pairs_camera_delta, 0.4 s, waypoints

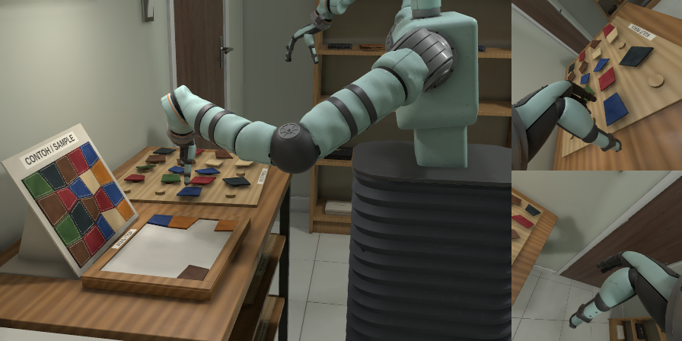R 140 -337 1757, 0 95 30, -81 -18 56, 81, tips 13 -10 103, 18 89 104, 3 90 105. L -159 9 1338, -4 95 30, 13 30 -95, 52, tips 12 4 104, 12 -83 106, 5 -36 62. Base. Camera 486, 0 -95 -30

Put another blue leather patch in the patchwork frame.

R: position x=+0 y=+0 z=+1 rotation rx=-0.1 ry=+0.0 rz=+0.0 | L: position x=-14 y=+7 z=+36 rotation rx=+0.1 ry=+12.2 rz=+1.4 thumb thumb_x=+0 thumb_y=+0 thumb_z=+0 index index_x=+0 index_y=+0 index_z=+0 middle middle_x=+0 middle_y=+0 middle_z=+0 | base forward=+0 left=+0 turn_left=+0.0
